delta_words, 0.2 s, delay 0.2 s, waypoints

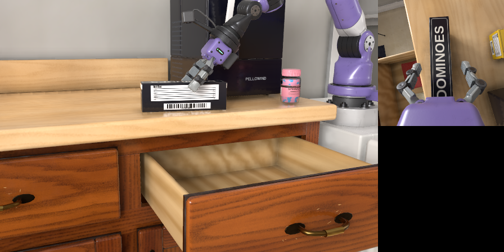R -5 93 788, -63 77 -12, -18 0 98, 82. Camera 1061, 0 22 98, 100 0 0

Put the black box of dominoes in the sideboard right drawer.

R down 8 close 40
